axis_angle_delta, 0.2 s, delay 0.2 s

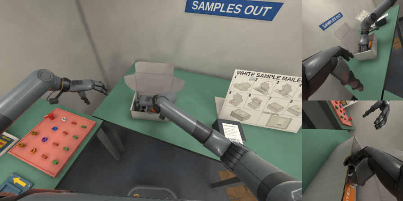R 594 75 31, 39 16 -91, 11 97 22, 49, tips 17 13 124, 26 77 125, 6 79 125, -15 74 121. L 536 312 170, 14 -23 -96, -50 82 -27, 90, tips 17 7 124, 28 -100 125, 6 -100 125, -17 -100 121. Base. Head 3 50. Camera 127 4 647, 64 3 -77, 5 -100 0

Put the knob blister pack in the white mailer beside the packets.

right position: 0.0 -0.1 -0.1; rotation: -0.53 0.83 -0.18 0.2; gripper: 5.9; thumb: 0.0 -0.6 0.0; index: 0.1 0.7 0.0; middle: 0.0 0.6 0.0; ring: -0.1 0.9 0.0
left position: 0.0 0.0 0.0; gripper: 9.0; thumb: 0.0 0.0 0.0; index: 0.0 0.0 0.0; middle: 0.0 0.0 0.0; ring: 0.0 0.0 0.0
base: 0.0 0.0 0.0
